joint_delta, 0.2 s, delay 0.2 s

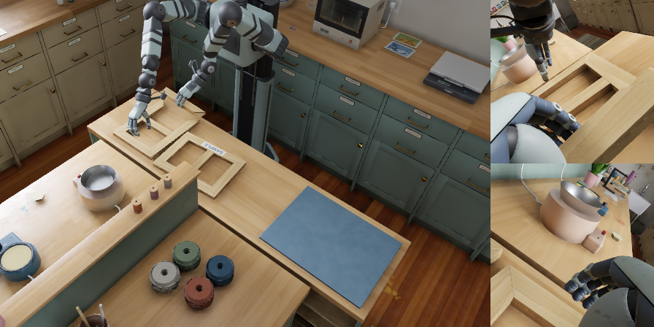R joints 113 3 37 75 19 5 -2, 658 -9 74, 8 33 -94, 100 -2 8, 48, tips 12 9 104, 18 70 105, 4 70 105, -11 70 102. L joints 136 -11 43 131 38 35 48, 419 -22 76, 11 -31 -94, -99 -5 -10, 34, tips 14 -13 105, 17 -60 105, 4 -60 105, -11 -60 102. Torso joints 733. Base. Camera 1470 1071 1303, -56 -39 -73, -62 78 6

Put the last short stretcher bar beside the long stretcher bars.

R496491501489503496501501t500499500i500500500m500500500r500499500 L497509493503493505490485t500491499i500504499m500501499r500501500 B493475500
